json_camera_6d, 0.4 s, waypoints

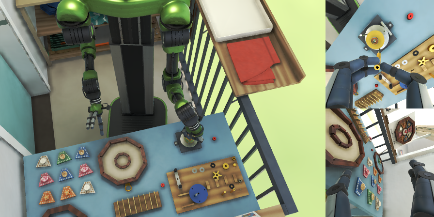R -351 113 1635, 5 95 -31, -23 -29 -93, 126, tips 0 -75 146, 12 74 147, -12 74 147. L 150 153 1627, -7 44 90, 83 52 -19, 0, tips 0 9 130, 12 -9 131, -12 -8 131. Base. Camera 1674, 3 -45 -89
{"right": {"position": [-0.351, 0.113, 1.635], "rotation": [0.972, -0.122, -0.200, -0.227, -0.293, -0.929], "gripper": 0.126, "thumb": [0.000, -0.075, 0.146], "index": [0.012, 0.074, 0.147], "middle": [-0.012, 0.074, 0.147]}, "left": {"position": [0.150, 0.153, 1.627], "rotation": [0.550, -0.735, 0.397, 0.833, 0.520, -0.191], "gripper": 0.000, "thumb": [0.000, 0.009, 0.130], "index": [0.012, -0.009, 0.131], "middle": [-0.012, -0.008, 0.131]}, "base": [0.000, 0.000, 0.000]}

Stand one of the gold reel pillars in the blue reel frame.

{"right": {"position": [-0.351, 0.113, 1.635], "rotation": [0.972, -0.122, -0.200, -0.228, -0.292, -0.929], "gripper": 0.126, "thumb": [0.000, -0.075, 0.146], "index": [0.012, 0.074, 0.147], "middle": [-0.012, 0.074, 0.147]}, "left": {"position": [0.150, 0.159, 1.642], "rotation": [0.550, -0.735, 0.396, 0.832, 0.520, -0.191], "gripper": 0.000, "thumb": [0.000, 0.007, 0.128], "index": [0.012, -0.007, 0.130], "middle": [-0.012, -0.006, 0.130]}, "base": [0.000, 0.000, 0.000]}
